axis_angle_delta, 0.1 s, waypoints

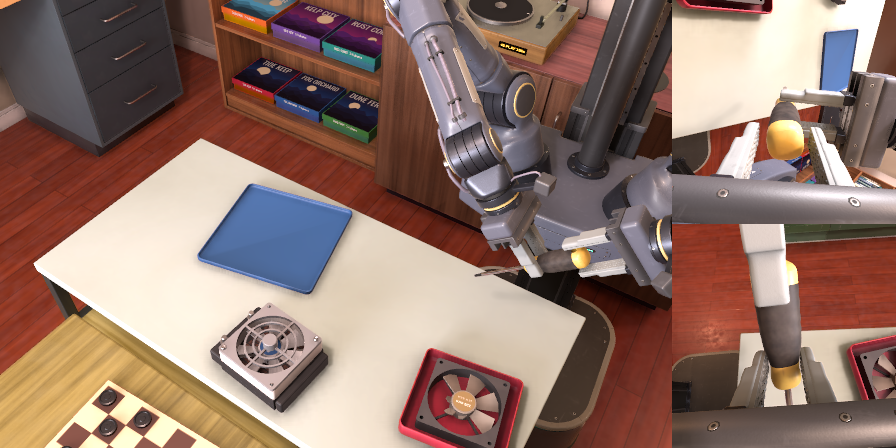R 422 3 191, 1 64 -77, 100 -1 0, 29. L 420 59 235, 0 -74 -68, 0 -68 74, 46. Base. Camera 1164 60 963, -60 -36 -72, -51 86 0

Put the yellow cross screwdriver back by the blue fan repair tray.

right position: 1.5 -6.8 -1.4; rotation: -0.21 0.05 -0.98 17.3; gripper: 1.5
left position: -0.1 4.2 3.3; rotation: 1.00 0.03 0.01 15.3
base: 0.0 0.0 0.0
